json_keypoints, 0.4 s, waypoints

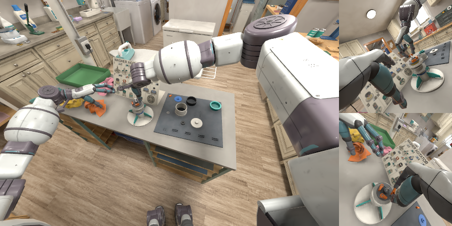R 694 131 189, 0 0 -100, 93 36 0, 10, tips 22 36 153, 23 79 155, 9 55 83. L 717 345 175, 22 -55 -80, -31 74 -60, 119, tips 21 14 152, 30 -130 154, 6 -130 154. Base. Head -6 52. Camera 149 -8 700, 61 -7 -79, -11 -99 0
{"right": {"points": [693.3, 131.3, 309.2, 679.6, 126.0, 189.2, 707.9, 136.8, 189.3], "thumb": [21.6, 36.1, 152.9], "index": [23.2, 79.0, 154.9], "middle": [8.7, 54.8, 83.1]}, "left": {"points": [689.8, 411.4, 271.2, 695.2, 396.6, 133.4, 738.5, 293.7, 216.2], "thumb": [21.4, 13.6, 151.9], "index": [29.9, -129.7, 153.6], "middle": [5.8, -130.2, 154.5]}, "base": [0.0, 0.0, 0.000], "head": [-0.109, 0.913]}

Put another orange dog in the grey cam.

{"right": {"points": [695.7, 128.5, 300.9, 687.1, 126.3, 180.8, 705.5, 134.2, 181.0], "thumb": [21.7, 40.5, 152.0], "index": [24.3, 74.7, 153.8], "middle": [8.7, 55.0, 82.9]}, "left": {"points": [690.0, 411.2, 271.1, 695.3, 396.5, 133.3, 738.6, 293.6, 216.1], "thumb": [21.4, 13.5, 151.9], "index": [29.9, -129.6, 153.6], "middle": [5.8, -130.1, 154.5]}, "base": [0.2, 0.1, 0.000]}
